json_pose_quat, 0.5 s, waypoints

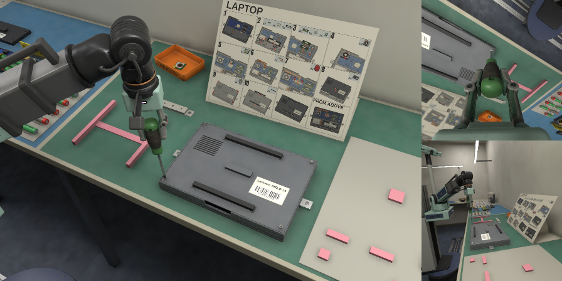R 393 -429 201, 0 0 -100, -50 87 0, 31. Base. Camera -59 -847 820, 58 35 -74, 46 -88 -6
{"arm": {"position": [0.393, -0.429, 0.201], "rotation": [0.001, -0.260, 0.966, -0.002], "gripper": 0.031}, "base": [0.000, 0.000, 0.000]}

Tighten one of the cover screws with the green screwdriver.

{"arm": {"position": [0.396, -0.431, 0.199], "rotation": [0.001, 0.429, 0.903, -0.002], "gripper": 0.022}}
